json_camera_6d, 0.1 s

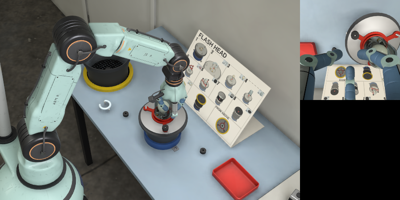R 80 36 1511, 0 66 75, -9 -74 66, 31, tips 0 -24 147, 20 12 146, -20 12 146. Base. Camera 1408, 0 -66 -75
{"arm": {"position": [0.080, 0.036, 1.511], "rotation": [-0.996, 0.070, -0.058, -0.091, -0.744, 0.663], "gripper": 0.031, "thumb": [0.000, -0.024, 0.147], "index": [0.020, 0.012, 0.146], "middle": [-0.020, 0.012, 0.146]}, "base": [0.000, 0.000, 0.000]}

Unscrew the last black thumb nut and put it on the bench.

{"arm": {"position": [0.060, 0.040, 1.519], "rotation": [-0.996, 0.064, -0.065, -0.091, -0.744, 0.662], "gripper": 0.032, "thumb": [0.000, -0.024, 0.146], "index": [0.020, 0.012, 0.146], "middle": [-0.021, 0.012, 0.147]}, "base": [0.000, 0.000, 0.000]}
